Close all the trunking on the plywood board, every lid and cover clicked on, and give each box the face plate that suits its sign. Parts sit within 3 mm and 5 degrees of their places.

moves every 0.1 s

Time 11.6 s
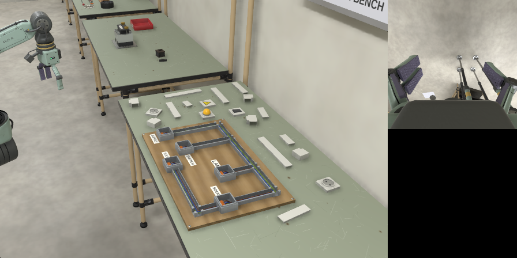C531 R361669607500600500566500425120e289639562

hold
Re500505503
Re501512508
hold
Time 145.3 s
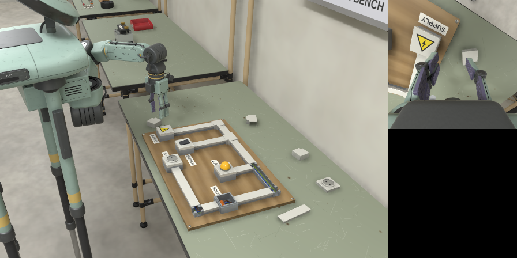C531 R462699609501600499426501567056e383656650

R479525533501490501500e462520493
R490523514501495501500e486514497
R498517504
R501507500501500500500
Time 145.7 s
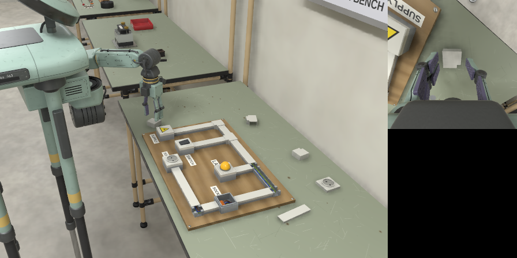C531 R456709618500600499420500560057e373663648

hold
hold
hold
R501506500
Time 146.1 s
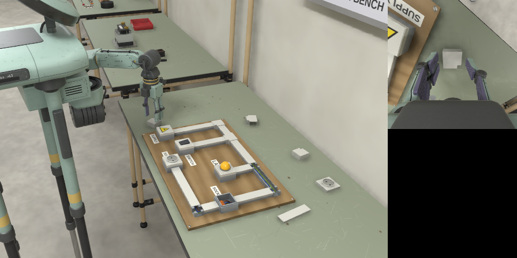C531 R456709618500600500420500560056e373663648

R501512500
R500512500
R500508500500501500495
R500504500
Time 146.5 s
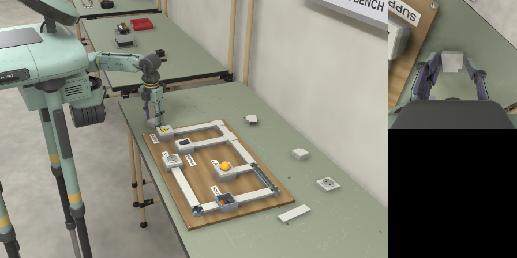C531 R457713618500600500420500560056e373665649

R500502500500500500477
hold
hold
hold
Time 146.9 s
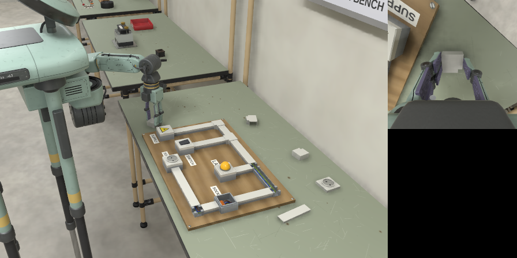C531 R457714618500600500420500560044e373666649

hold
hold
R500498500
R501490499
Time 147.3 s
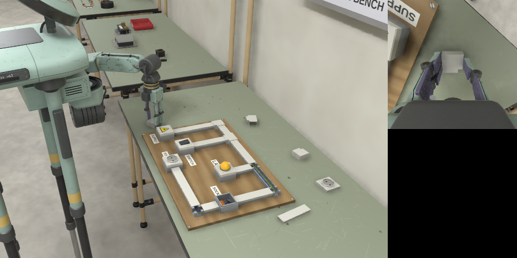C531 R457714618500600500420500560044e373666649

R502480495e505487500
R508469484500502500500e516477502
R515462472500504500500e530471504
R521471459500506500500e544471505
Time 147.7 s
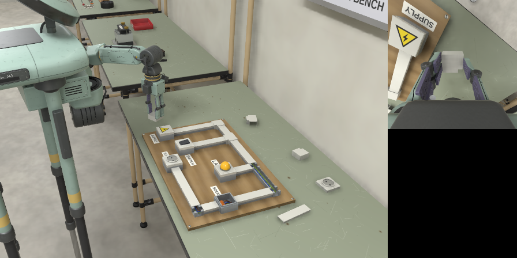C531 R460701611500600501422500563044e380656649

R524487450500507500500e553475504
R526496444499507500500e561476501
R527499443499507500500e565478496
R526500443499507500500e565479491
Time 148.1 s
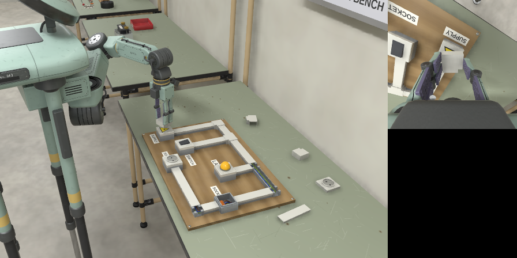C531 R469697591499600501428499569044e406645649

R525501443499507499500e569491488
R523501444499507499500e571501484
R523501444499507500500e569501478
R522501443499507500500e570506471
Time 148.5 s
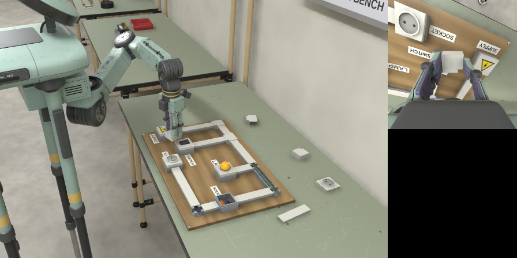C531 R480697566499600501436499577044e437642641

R521500441499507499500
R520501440499507499500
R520500440500507499500e557506455
R519501441499506499500e551510453
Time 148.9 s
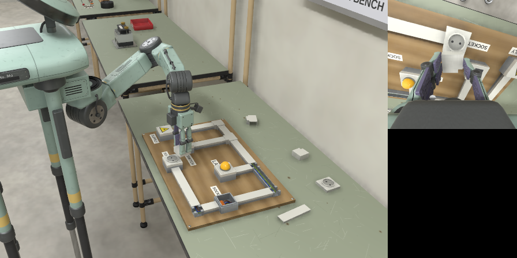C531 R489697537500600501446499584044e464643623

R517501442499506500500e542503450
R516500440499507500500e536498446
R516500440500507499500e530498445
R515501442500507499500e525500445
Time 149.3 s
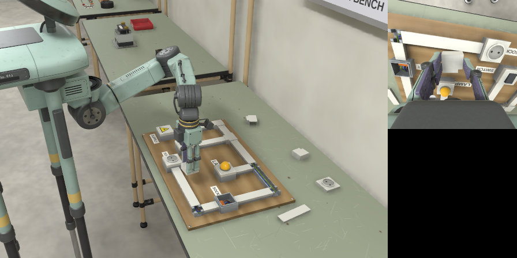C531 R496697511499600501454499589044e480643599

R513502440499507499500e521501444
R512505440499506499500e517504444
R511509444499506499500e513507447
R507513460499504499500e508508463
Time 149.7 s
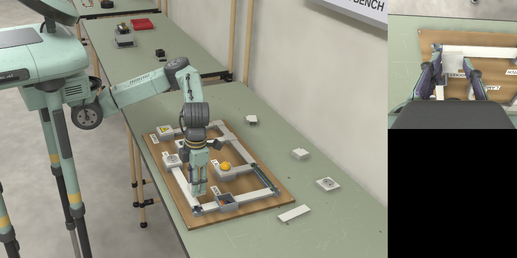C531 R501699485499600501463499593044e488645574

R504516477499503499500
R503514491
R502510498
hold
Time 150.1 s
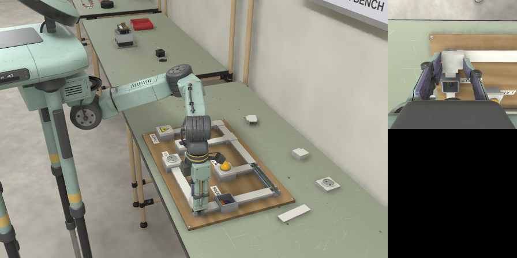C531 R502704479500600500466500594044e489648568

hold
hold
R500502500
R500504500
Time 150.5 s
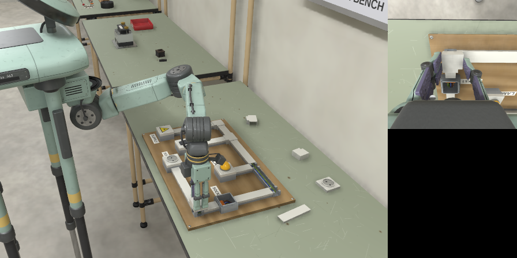C531 R502705479500600500465500594044e489649568

R500506500
R500507500
R500510500
R500511500500500500510
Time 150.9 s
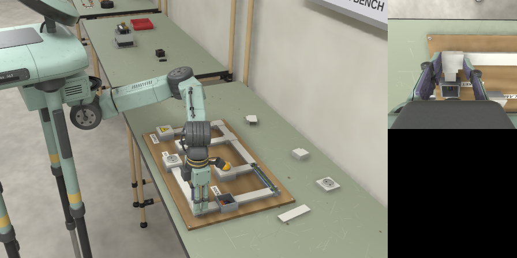C531 R502709479500600500466500594043e490650568

R500507500500500500509
hold
hold
R500500500
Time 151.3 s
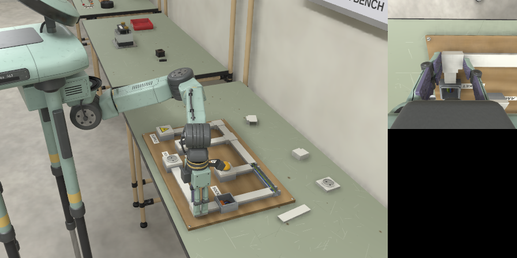C531 R502710479500600500465500594043e490651568

hold
hold
hold
R500499500
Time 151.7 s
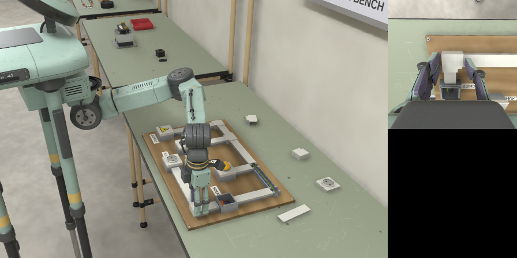C531 R502710479500600500465500594053e490651568

R500496499e499495498
R500492498500500500474e498492497
R500494498e499496498
hold
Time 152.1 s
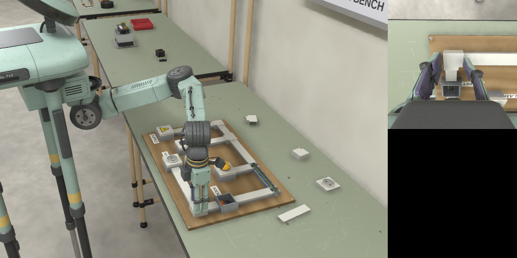C531 R502708478500600500465500594043e490649568

hold
hold
hold
R500501500
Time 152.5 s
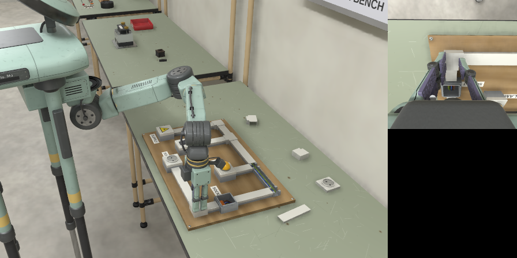C531 R502708478500600500465500594027e490649568

R500506500
R500512500
R500514500
R500516500
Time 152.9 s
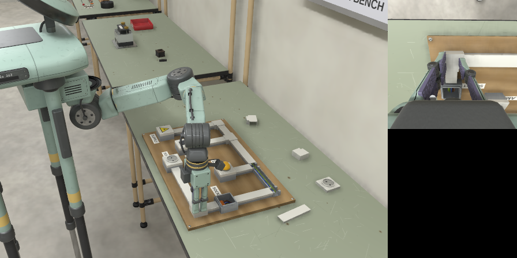C531 R502710478501600500465500594027e490651568

R501517500
hold
hold
R501507501500500501505
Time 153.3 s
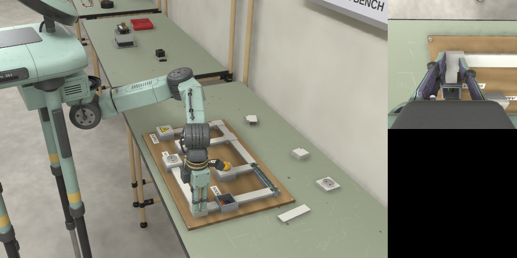C531 R502710478501600500465500594027e490651568

R501496501e498494501
R500483500
R500472500
R499470500
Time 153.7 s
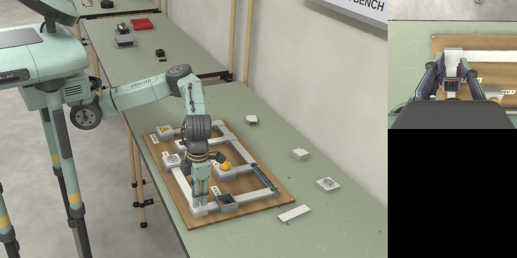C531 R502702478500600500465500594032e489648568

R500477500
R500487500
hold
hold
hold
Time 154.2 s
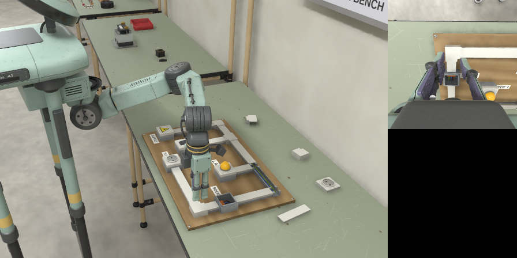C531 R502697478500600500465500594032e488645567

B503498496
B510492485
B519482469
B528473454
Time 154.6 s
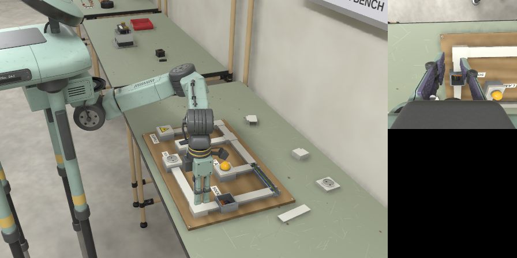C531 R504696471500600499470501595032e495645560

B534467445
B537463439
B537462437
B534466442
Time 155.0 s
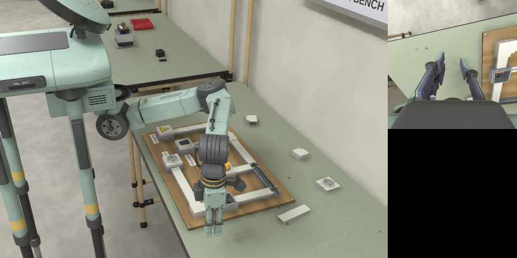C531 R512697438500600500487500599032e518645528

B529471451
B522479463
B513488478
hold
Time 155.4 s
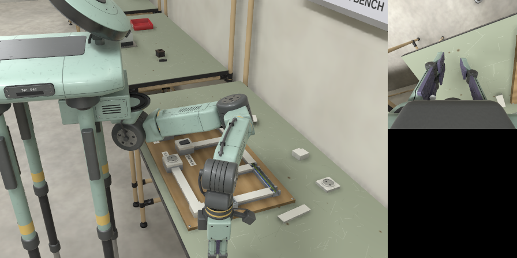C531 R513697416500600500499500600032e530645504

hold
hold
hold
hold
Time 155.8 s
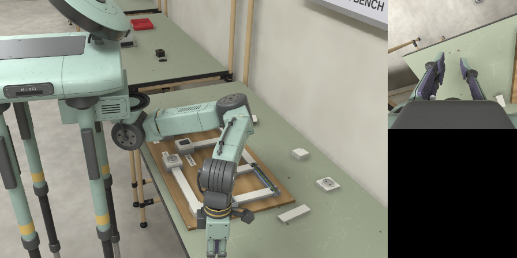C531 R512697417500600500499500600032e530645505

hold
R508500508500498500510
R517500517500496500500
R530501529500494500500e507499532
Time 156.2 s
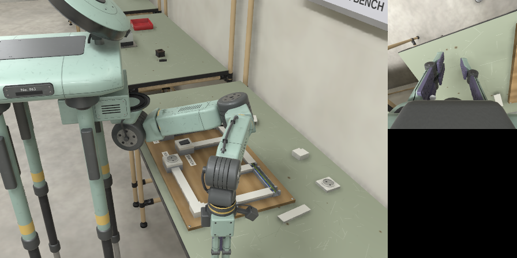C531 R516697420500600500496500600037e531646509

R539502538500491500500e508500542
R544503543500490500500e507503545
R546505544500490500500e505505545
R547506545500490500500e502505543
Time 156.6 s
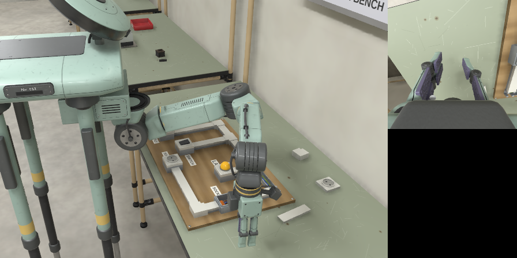C531 R535698438500600499482501598042e534647528

R546507545501490500500e500506540
R544508543501490500500e499507535
R546510544501490500500e498508534
R545512543500490500500e497507530
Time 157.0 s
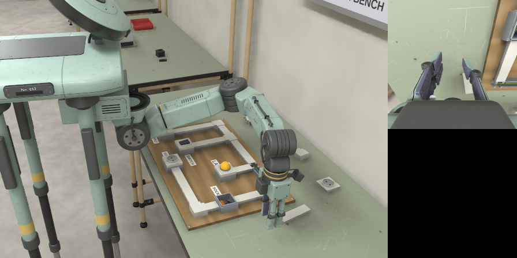C531 R555702457500600500467500595042e534650545

R545514544500490499500e496508528
R543514541500490499500e496509524
R537514536500491500500e498509517
R526513526501494500500
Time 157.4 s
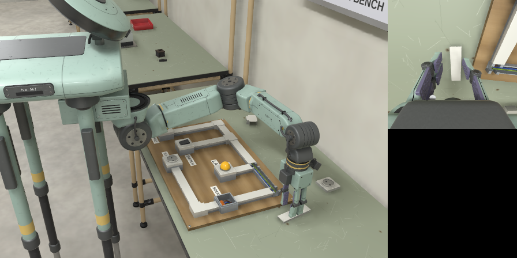C531 R574708475499600499454501589042e533654555

R515511515501497499500
R506507506
hold
hold
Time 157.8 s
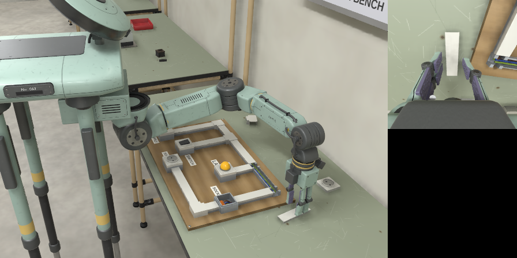C531 R578711479500600500451500587042e533656557

hold
hold
hold
R499500499
hold
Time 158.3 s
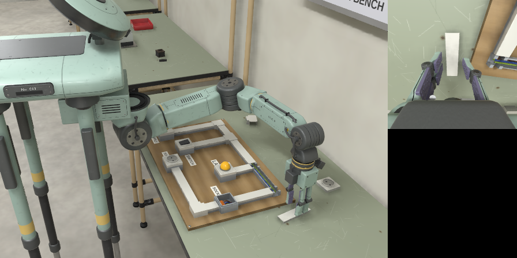C531 R578711479500600500451500587042e532656557

hold
hold
R500508500
R501515500500499501500
R501515500
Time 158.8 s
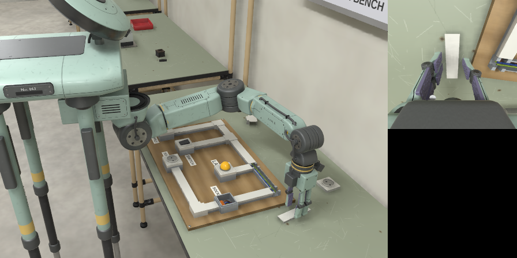C531 R578713479500600500451500587042e533658557

R501511500500500500495
R500507500
R500503500500500500477
hold
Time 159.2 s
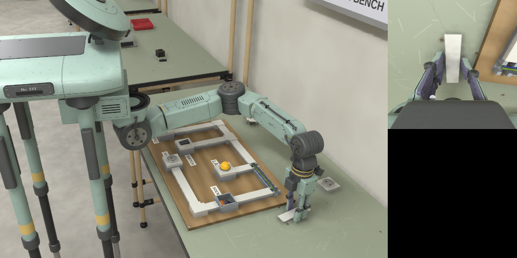C531 R578718479500600500451500587036e533660557

hold
hold
hold
hold
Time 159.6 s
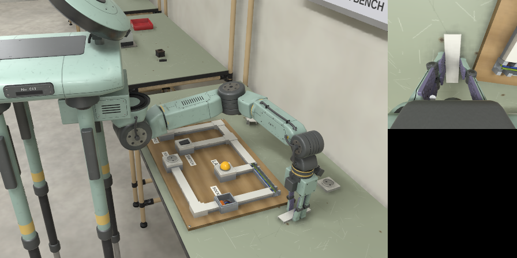C531 R578718479499600500451500587029e533660557

R499498501
R498490503500497500500e497491503
R496480508500491500500e495485506
R491476520500479500500e489483519
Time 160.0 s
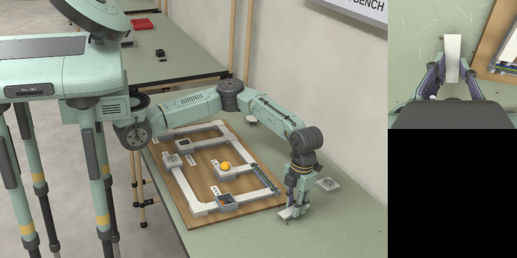C531 R577713480500600500445500584029e532656559

R485478531500467500500e483483531
R482486537500461500500e479485536
R482493538500460500500e477487536
R481498539500460501500e476488534
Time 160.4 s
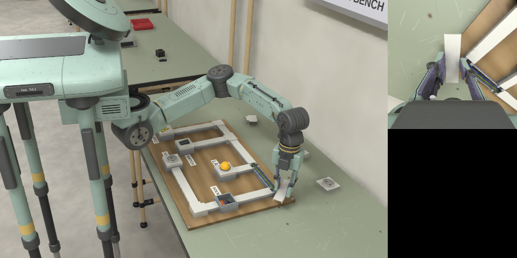C531 R571707493501600500413501550029e524649573

R481500539500459501500e474489533
R481500538500459501500e473490531
R483500535500462501500e477504530
R487501528500470501500e483509523
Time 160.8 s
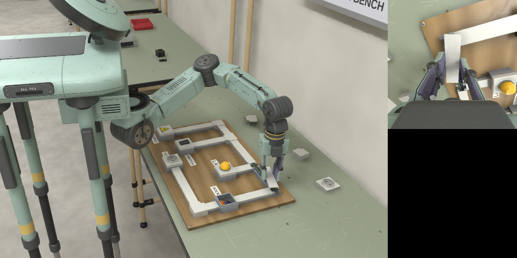C531 R563706510501600500400501491029e512647588

R491502519500480500500
R496504509501491500500
R499506502
R500505500
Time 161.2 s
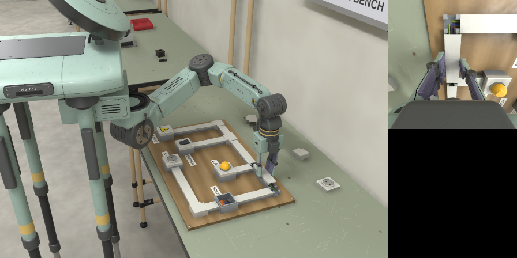C531 R560708517500600500406500466029e509648592

R500501500500500500500
hold
R500500500
hold
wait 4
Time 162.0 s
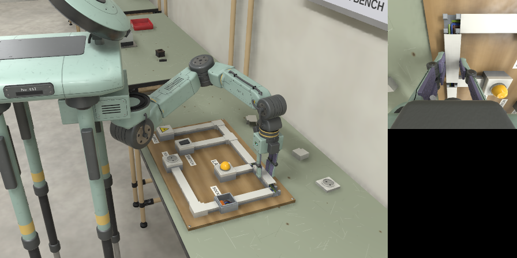C531 R560709517500600500406500466029e509649592

R501502501500499501500
R502504501
R501505501
R500505500
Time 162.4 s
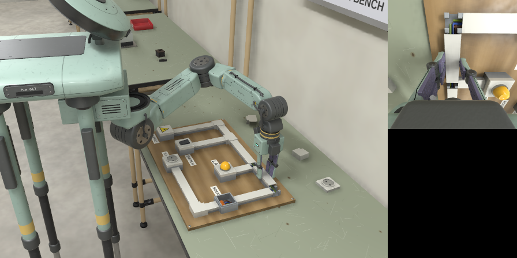C531 R560710518500600500406500465029e509649592

R500506500
R500507500
R500509500
R500511500
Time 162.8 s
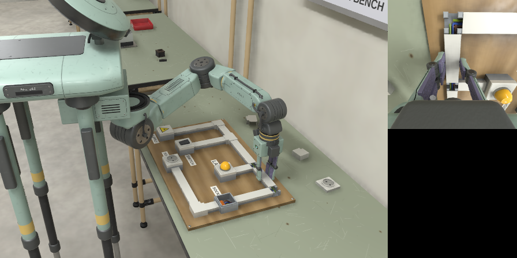C531 R560712517500600500406500465029e510651592

R500515500
R500517501
hold
R500515501
R500508500e499498500
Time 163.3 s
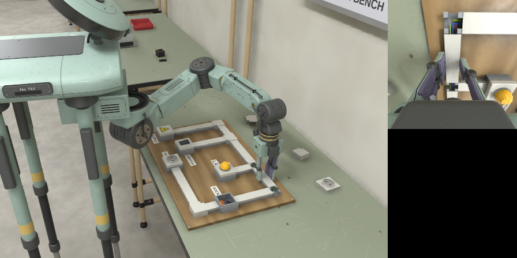C531 R560712517500600500406500465029e510651593

R500500500
R500499500
hold
hold
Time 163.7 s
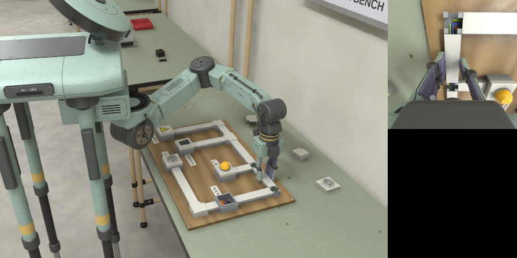C531 R560712517500600500406500465029e509650592

R500498500500500500510
hold
hold
hold
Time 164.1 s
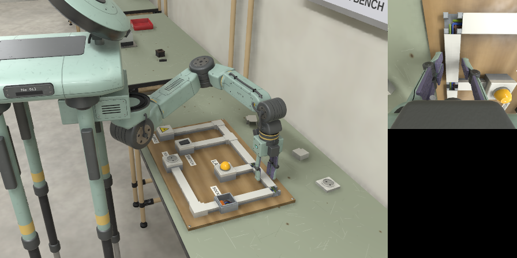C531 R560712517500600500406500465039e509650593

hold
hold
R500496502
R501488504
R501485517500501500500
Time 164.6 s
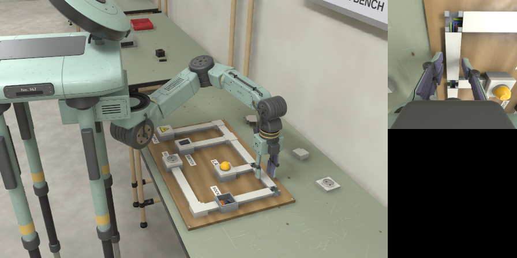C531 R560710518500600500406500465039e508649593

R500489538500504500500e478499519
R500495553500506501518e470504526
R501498559500506500500e467506526
R501500558500506500500e468508523
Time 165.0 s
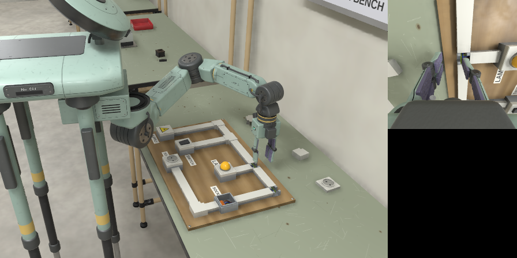C531 R561706539500600499404500472044e497650603

R501500560500506500500e469509521
R501500559501506500500e472508517
R501500559501505500500e474506514
R500500558500505500500e476506512
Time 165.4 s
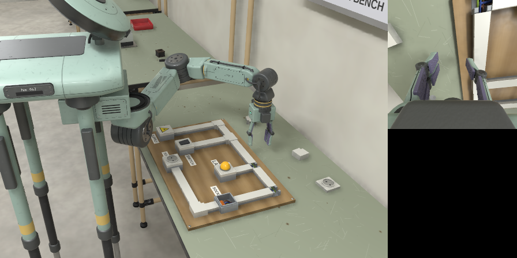C531 R561706565500600499402500481057e484654611

R500500558501506500500e479507510
R501501558501506500500e481506508
R501500558501506500500e484504506
R501500558501506500500e487505505
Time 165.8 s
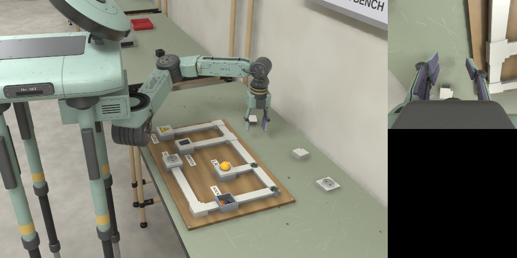C531 R562706591500600499401500490057e475657615

R501501559501506500500e492503503
R501502556501506500500e495504502
R501503554501505499500e498506502
R501505543501504499500e500504501
